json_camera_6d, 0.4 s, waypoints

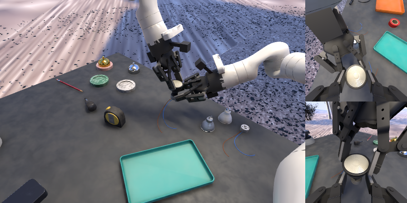R 98 -31 681, -90 30 32, 6 -64 76, 44. L 75 -73 653, 40 84 36, -54 53 -65, 48. Camera 516, 2 -77 -64
{"right": {"position": [0.098, -0.031, 0.681], "rotation": [-0.439, -0.702, -0.561, 0.055, -0.645, 0.763], "gripper": 0.044}, "left": {"position": [0.075, -0.073, 0.653], "rotation": [0.743, -0.067, -0.666, -0.538, 0.533, -0.654], "gripper": 0.048}}

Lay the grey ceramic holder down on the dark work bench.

{"right": {"position": [0.098, -0.031, 0.681], "rotation": [-0.438, -0.702, -0.562, 0.055, -0.645, 0.763], "gripper": 0.019}, "left": {"position": [0.074, -0.073, 0.653], "rotation": [0.743, -0.067, -0.666, -0.538, 0.533, -0.653], "gripper": 0.039}}
